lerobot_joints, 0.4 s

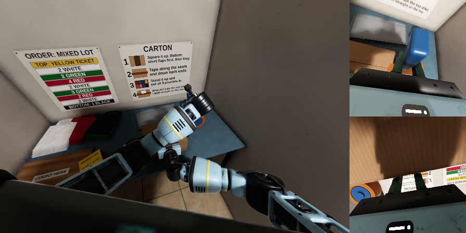R joints 56 4 -93 82 -33 -60 95, 501 123 117, 91 36 -21, -37 93 0, 30. L joints 60 -9 -44 75 -12 -92 -115, 618 8 268, 75 20 -63, 36 -92 13, 22. Torso joints 517. Base. Head 9 41. Camera 94 12 649, 74 11 -66, 15 -99 0
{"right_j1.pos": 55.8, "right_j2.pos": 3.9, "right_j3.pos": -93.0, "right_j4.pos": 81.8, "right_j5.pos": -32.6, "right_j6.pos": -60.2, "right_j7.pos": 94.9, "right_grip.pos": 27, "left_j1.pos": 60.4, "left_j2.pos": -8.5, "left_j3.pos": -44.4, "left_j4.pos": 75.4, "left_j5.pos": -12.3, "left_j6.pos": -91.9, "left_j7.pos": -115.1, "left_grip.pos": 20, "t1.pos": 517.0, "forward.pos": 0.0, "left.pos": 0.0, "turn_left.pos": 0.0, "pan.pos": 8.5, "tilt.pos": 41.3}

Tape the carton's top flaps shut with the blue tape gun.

{"right_j1.pos": 55.5, "right_j2.pos": 3.9, "right_j3.pos": -93.2, "right_j4.pos": 81.0, "right_j5.pos": -32.1, "right_j6.pos": -59.6, "right_j7.pos": 94.9, "right_grip.pos": 27, "left_j1.pos": 60.3, "left_j2.pos": -7.0, "left_j3.pos": -44.8, "left_j4.pos": 77.2, "left_j5.pos": -12.2, "left_j6.pos": -94.5, "left_j7.pos": -117.1, "left_grip.pos": 0, "t1.pos": 516.3, "forward.pos": -0.1, "left.pos": 0.0, "turn_left.pos": 0.0, "pan.pos": 8.7, "tilt.pos": 41.4}
